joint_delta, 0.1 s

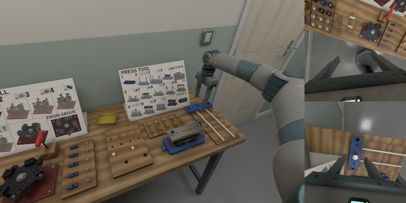R joints 84 59 -85 65 -93 89 -81, 659 -587 906, 0 0 -100, -100 4 0, 72. L joints 113 76 -81 128 -65 110 -99, 391 401 1125, 0 0 -100, 41 -91 0, 128. Torso joints 683. Base. Camera 134 -35 1422, 73 -31 -61, -39 -92 0

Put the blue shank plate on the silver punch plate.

R492499499498499491499500 B500500500
